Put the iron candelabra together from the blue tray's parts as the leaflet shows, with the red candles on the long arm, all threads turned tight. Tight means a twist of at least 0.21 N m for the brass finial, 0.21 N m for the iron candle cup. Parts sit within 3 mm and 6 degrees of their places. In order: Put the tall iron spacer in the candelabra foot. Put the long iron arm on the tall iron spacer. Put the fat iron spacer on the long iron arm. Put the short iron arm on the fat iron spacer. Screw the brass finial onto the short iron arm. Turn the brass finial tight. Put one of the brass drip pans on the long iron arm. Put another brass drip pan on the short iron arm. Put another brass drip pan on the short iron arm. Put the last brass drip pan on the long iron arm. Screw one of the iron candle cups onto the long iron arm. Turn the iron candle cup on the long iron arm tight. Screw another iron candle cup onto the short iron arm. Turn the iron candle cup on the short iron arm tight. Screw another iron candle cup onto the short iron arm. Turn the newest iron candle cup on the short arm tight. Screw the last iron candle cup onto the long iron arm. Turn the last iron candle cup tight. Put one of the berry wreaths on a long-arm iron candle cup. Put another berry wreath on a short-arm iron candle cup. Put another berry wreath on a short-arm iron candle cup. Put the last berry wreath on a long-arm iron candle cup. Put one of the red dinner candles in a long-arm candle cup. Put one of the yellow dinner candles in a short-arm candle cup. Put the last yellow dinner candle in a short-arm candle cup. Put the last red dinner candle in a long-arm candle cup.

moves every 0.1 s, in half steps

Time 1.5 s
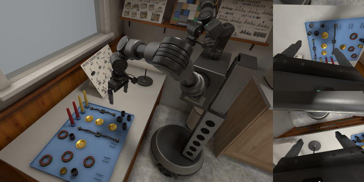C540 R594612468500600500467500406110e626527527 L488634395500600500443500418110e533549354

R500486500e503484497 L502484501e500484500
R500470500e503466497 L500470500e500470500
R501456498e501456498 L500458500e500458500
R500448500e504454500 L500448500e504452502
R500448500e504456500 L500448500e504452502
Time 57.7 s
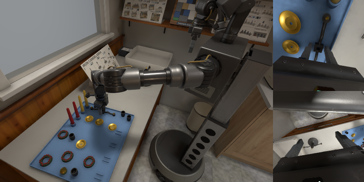C540 R591580454500600500461500408110e627495510 L457690418500600500529500596042e486589375

L500500500500500500475
hold
hold
hold
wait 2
L504484502
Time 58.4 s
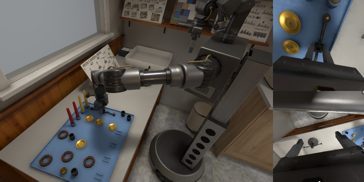C540 R591580454500600500461500408110e627495510 L457691418500600500529500596028e486589375

L508470506
L521460521
L539458535
L559456553500502500500
L573460566e496478529
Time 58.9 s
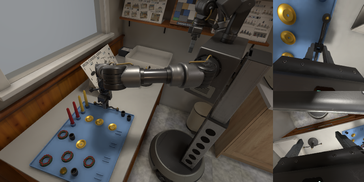C540 R591580454500600500461500408110e627495510 L465681424500600500529500596028e486584375

L578462575500502500500e496478542
L578464575e495484550
L579464577501502498500e500482557
L579466577501504498500e502482569
Re498498499 L578466581e505468581
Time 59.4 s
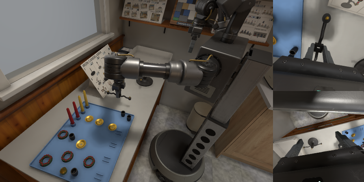C540 R591580454500600500461500408110e626494510 L485672444500600500531500595028e486579388

L575468582e510462586
L573466581498502499500e516456591
L571460585e523458594
L569466586500502500500e530470595
L568466588500502500500
